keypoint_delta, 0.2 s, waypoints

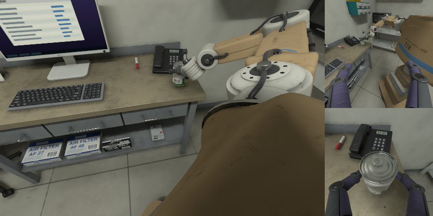R 95 449 677, -8 58 81, 99 0 11, 68, tips 0 -43 146, 0 41 146. L -360 144 40, 76 40 51, 58 -7 -81, 126, tips 0 75 146, 0 -74 147. Camera 1302, 0 74 68, 100 0 0

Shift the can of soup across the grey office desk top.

R499510498513500500483500498t500516498i500475495 L500500500500500500500500500
